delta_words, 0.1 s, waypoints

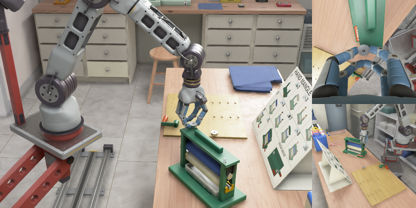R 118 751 1257, 0 100 0, -89 0 -46, 20, tips 17 -18 145, 18 18 145, -18 4 141, -18 -5 141. Base. Camera 947, -1 47 88, 100 1 0

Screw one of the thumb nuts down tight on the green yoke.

R right 2 up 2 away 2 cw 8 close 14t501532482i500455470m500471479r500529479 B500500500
